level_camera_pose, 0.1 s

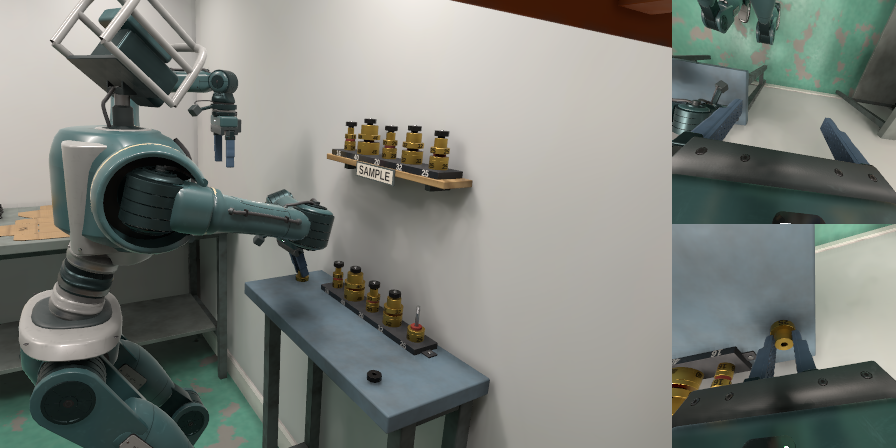R -70 465 1250, 29 94 18, -53 0 85, 23. L -302 181 1327, 0 100 0, -47 0 88, 110. Base. Camera 494, 1 25 97, 100 -6 0
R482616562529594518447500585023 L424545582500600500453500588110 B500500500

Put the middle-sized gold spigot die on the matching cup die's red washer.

R482612562529594518447500585000
